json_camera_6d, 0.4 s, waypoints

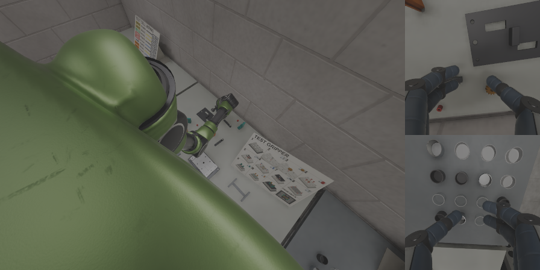R 620 715 484, 0 43 90, -63 70 -34, 30, tips 0 -24 146, 12 23 146, -12 23 146. L 129 -151 1020, -1 44 90, -47 -79 39, 40, tips 0 29 146, 12 -27 147, -12 -28 147. Base. Camera 930, 0 -43 -90
{"right": {"position": [0.620, 0.715, 0.484], "rotation": [0.778, 0.567, -0.271, -0.628, 0.700, -0.340], "gripper": 0.030, "thumb": [0.000, -0.024, 0.146], "index": [0.012, 0.023, 0.146], "middle": [-0.012, 0.023, 0.146]}, "left": {"position": [0.129, -0.151, 1.020], "rotation": [-0.885, 0.415, -0.212, -0.466, -0.794, 0.391], "gripper": 0.040, "thumb": [0.000, 0.029, 0.146], "index": [0.012, -0.027, 0.147], "middle": [-0.012, -0.028, 0.147]}, "base": [0.000, 0.000, 0.000]}

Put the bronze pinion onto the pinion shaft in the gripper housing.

{"right": {"position": [0.620, 0.714, 0.484], "rotation": [0.778, 0.567, -0.271, -0.628, 0.700, -0.339], "gripper": 0.030, "thumb": [0.000, -0.024, 0.146], "index": [0.012, 0.023, 0.147], "middle": [-0.012, 0.023, 0.147]}, "left": {"position": [0.154, -0.199, 1.084], "rotation": [-0.911, 0.374, -0.176, -0.413, -0.821, 0.394], "gripper": 0.040, "thumb": [0.000, 0.029, 0.146], "index": [0.012, -0.027, 0.147], "middle": [-0.012, -0.028, 0.147]}, "base": [0.000, 0.000, 0.000]}
